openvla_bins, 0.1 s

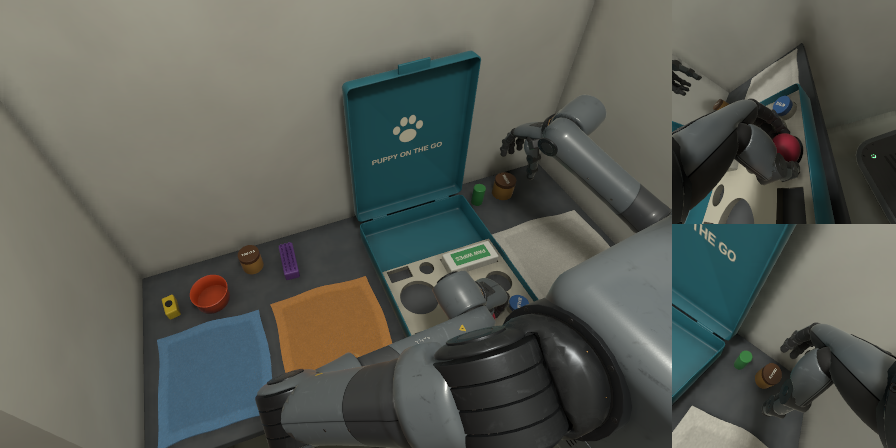R 454 -155 1066, 8 65 76, -31 -71 64, 80, tips 17 -2 124, 28 94 125, 6 95 125, -17 95 121. L 324 205 938, 8 64 77, -78 52 -35, 41, tips 17 -17 124, 26 -74 124, 6 -76 125, -14 -43 56. Base. Camera 930, -9 -64 -76

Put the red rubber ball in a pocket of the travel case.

128 128 128 128 128 128 212 128 128 128 128 128 128 128 128 128 128 128 128 128 128 128 128 128 128 105 128 130 128 128 127 128 128 127 128 128 128 128 128 128 128
